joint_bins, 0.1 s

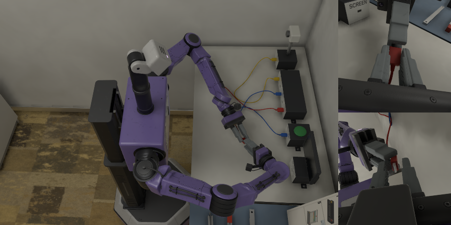R joints 99 26 53 75 30 -84 0, 485 -9 847, -47 82 -34, 16 -30 -94, 26. L joints 71 61 85 126 24 9 42, 468 23 845, 45 -84 -31, -88 -48 1, 20. Torso joints 634. Base. Camera 238 -763 2224, -7 56 -83, 100 4 -6

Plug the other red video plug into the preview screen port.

131 130 124 128 132 124 144 72 124 127 133 130 123 136 128 0 128 128 128 128
